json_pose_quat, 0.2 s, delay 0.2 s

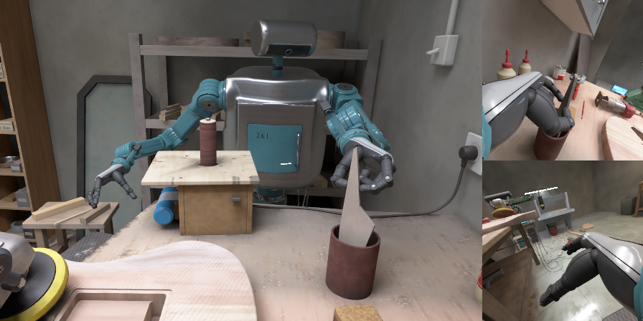R 439 -491 793, 65 52 -56, 66 -74 8, 96, tips 15 -12 123, 21 106 124, 4 106 125. L 836 114 1022, 70 -52 -48, -64 -75 -13, 9, tips 18 -30 107, 18 -62 108, 7 -45 62. Camera 1365 -36 1247, -95 -7 -32, -8 100 2
{"right": {"position": [0.439, -0.491, 0.793], "rotation": [0.136, -0.818, -0.330, -0.451], "gripper": 0.096, "thumb": [0.015, -0.012, 0.123], "index": [0.021, 0.106, 0.124], "middle": [0.004, 0.106, 0.125]}, "left": {"position": [0.836, 0.114, 1.022], "rotation": [0.124, 0.796, -0.328, 0.494], "gripper": 0.009, "thumb": [0.018, -0.030, 0.107], "index": [0.018, -0.062, 0.108], "middle": [0.007, -0.045, 0.062]}}

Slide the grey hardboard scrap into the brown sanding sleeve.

{"left": {"position": [0.837, 0.114, 0.997], "rotation": [0.125, 0.796, -0.328, 0.493], "gripper": 0.000, "thumb": [0.018, -0.035, 0.103], "index": [0.020, -0.053, 0.103]}}
